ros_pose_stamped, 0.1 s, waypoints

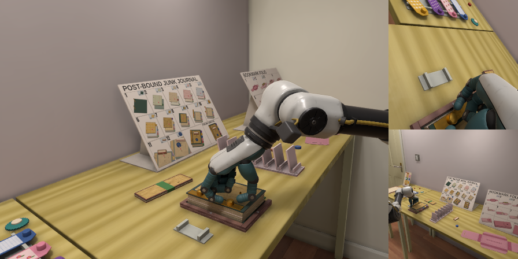R 481 -341 815, -1 -1 -100, 98 -18 0, 13, tips 17 28 106, 17 67 108, 6 44 74, -10 40 66, -22 39 59. Base. Camera 587 124 1092, -9 -96 -25, -99 10 -5
pose: {position: {x: 0.4810, y: -0.3410, z: 0.8150}, orientation: {x: 0.769, y: 0.639, z: -0.005, w: 0.002}}
gripper: {position: 0.0127}
thumb: {thumb_x: 0.0172, thumb_y: 0.0275, thumb_z: 0.1064}
index: {index_x: 0.0174, index_y: 0.0668, index_z: 0.1080}
middle: {middle_x: 0.0062, middle_y: 0.0436, middle_z: 0.0741}
ring: {ring_x: -0.0099, ring_y: 0.0402, ring_z: 0.0658}
little: {little_x: -0.0217, little_y: 0.0394, little_z: 0.0595}
base: {forward: 0.0000, left: 0.0000, turn_left: 0.000}

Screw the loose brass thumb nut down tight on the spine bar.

pose: {position: {x: 0.4830, y: -0.3414, z: 0.8158}, orientation: {x: 0.520, y: 0.854, z: -0.002, w: 0.000}}
gripper: {position: 0.0123}
thumb: {thumb_x: 0.0172, thumb_y: 0.0276, thumb_z: 0.1063}
middle: {middle_x: 0.0062, middle_y: 0.0439, middle_z: 0.0737}
ring: {ring_x: -0.0100, ring_y: 0.0402, ring_z: 0.0659}
little: {little_x: -0.0214, little_y: 0.0390, little_z: 0.0586}
base: {forward: -0.0001, left: -0.0004, turn_left: 0.000}
